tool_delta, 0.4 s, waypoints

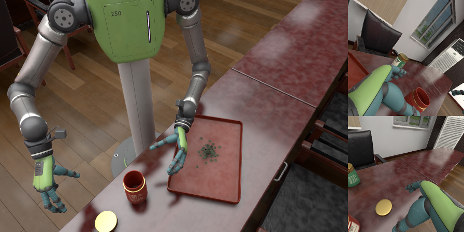R -327 758 341, 45 89 -8, -16 0 -99, 96, tips 15 -10 124, 24 103 125, 6 104 125, -10 41 66, -21 39 60. L -42 781 474, -79 26 -56, -58 0 82, 96, tips 15 10 123, 21 -104 125, 4 -104 126, -13 -104 122, -28 -101 104. Camera 1696, 0 76 65, 100 0 0

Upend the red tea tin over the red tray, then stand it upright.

done
